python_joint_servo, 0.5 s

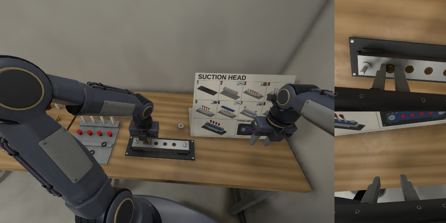R joints -20 19 -10 99 -18 67 1, 438 -183 141, 0 0 -100, 29 -96 0, 40. L joints 7 11 8 125 -30 48 38, 343 237 46, 0 0 -100, 28 -96 0, 16. Torso joints 445. Base. Camera 46 28 632, 63 24 -74, 36 -93 0
right.servo_j([-0.356, 0.329, -0.172, 1.725, -0.313, 1.173, 0.025])
right.gripper.move(0.040)
left.servo_j([0.116, 0.197, 0.133, 2.186, -0.521, 0.832, 0.671])
left.gripper.move(0.016)
torso.move(0.445)
base.move(0.000, 0.000, 0.000)

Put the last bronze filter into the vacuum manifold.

left.servo_j([0.116, 0.141, 0.145, 2.151, -0.476, 0.913, 0.621])
left.gripper.move(0.031)
